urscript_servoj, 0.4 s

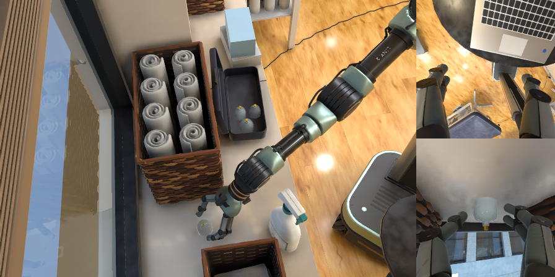R joints 54 15 31 -3 -44 -73, 794 -463 31, 63 -29 -72, 41 91 0, 64, tips 0 -42 145, 12 40 147, -12 40 146. L joints -2 146 113 -36 69 -77, 412 362 347, 0 0 -100, 0 -100 0, 126, tips 0 75 145, 12 -74 147, -12 -74 147. Torso joints 747. Camera 1088 -120 1207, -38 -37 -84, -61 79 -8
servoj([0.9485, 0.2647, 0.5455, -0.0448, -0.7638, -1.2825]) # right
rq_move(125) # right
set_thumb([0.000, -0.042, 0.145]) # right
set_index([0.012, 0.040, 0.147]) # right
set_middle([-0.012, 0.040, 0.146]) # right
servoj([-0.0306, 2.5549, 1.9748, -0.6341, 1.2056, -1.3358]) # left
rq_move(0) # left
set_thumb([0.000, 0.075, 0.145]) # left
set_index([0.012, -0.074, 0.147]) # left
set_middle([-0.012, -0.074, 0.147]) # left
set_torso([0.747])

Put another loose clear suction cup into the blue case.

servoj([0.9657, 0.2636, 0.5051, -0.0498, -0.7406, -1.2825]) # right
rq_move(124) # right
set_thumb([0.000, -0.041, 0.145]) # right
